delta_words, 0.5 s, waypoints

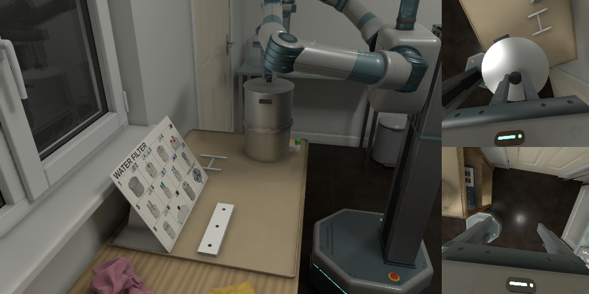R 335 386 1912, 0 100 0, 25 0 97, 128. L 183 434 1377, 0 100 0, -89 0 45, 32. Base. Camera 790, -1 48 88, 100 3 0

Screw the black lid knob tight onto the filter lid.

R right 0 tipaway 0 L left 1 down 3 cw 69 close 12 B500500500
